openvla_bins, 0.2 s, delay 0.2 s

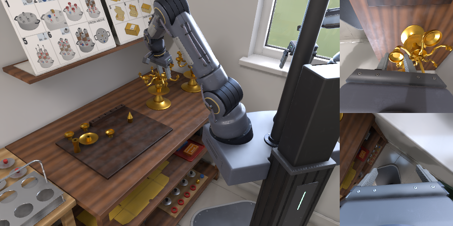R 578 -222 1285, -5 67 74, 100 -2 8, 110. L -24 -187 1337, 20 67 72, -72 -39 57, 41. Base. Camera 799, 3 -84 -54

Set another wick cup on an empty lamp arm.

128 128 128 128 128 128 255 128 128 128 128 128 128 72 128 128 128
